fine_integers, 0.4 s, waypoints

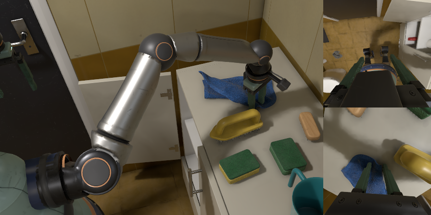R 274 -710 874, 7 -10 -99, -46 88 -12, 34. L 346 -37 1084, 0 0 -100, 0 -100 0, 80. Camera -378 -351 1686, 67 -6 -74, -21 -97 -11
27446,-71018,87387,-7378,30050,-1839,3392,34587,-3710,108390,31406,29,-13,8000

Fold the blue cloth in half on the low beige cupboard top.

27487,-71189,86720,-7347,30054,-1830,3368,34578,-3715,108407,31399,24,-17,8000
